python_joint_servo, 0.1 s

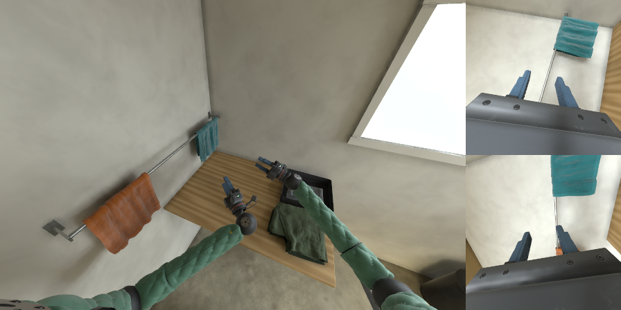R joints 27 27 -36 91 141 -36 -12, 830 -34 1139, 35 90 24, 17 19 -97, 50. L joints 10 19 -48 116 -83 -85 -20, 653 125 1140, 78 57 25, 17 19 -97, 50. Torso joints 933. Base. Head 9 37. Camera 151 11 1705, 78 12 -61, 15 -99 0
right.servo_j([0.463, 0.478, -0.633, 1.595, 2.453, -0.627, -0.214])
right.gripper.move(0.050)
left.servo_j([0.173, 0.336, -0.834, 2.030, -1.451, -1.492, -0.346])
left.gripper.move(0.050)
torso.move(0.933)
base.move(0.000, 0.000, 0.000)
head.move(0.150, 0.650)

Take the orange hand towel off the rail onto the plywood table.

right.servo_j([0.462, 0.478, -0.633, 1.597, 2.452, -0.624, -0.213])
left.servo_j([0.172, 0.337, -0.834, 2.031, -1.452, -1.492, -0.346])
base.move(-0.037, 0.019, 0.118)
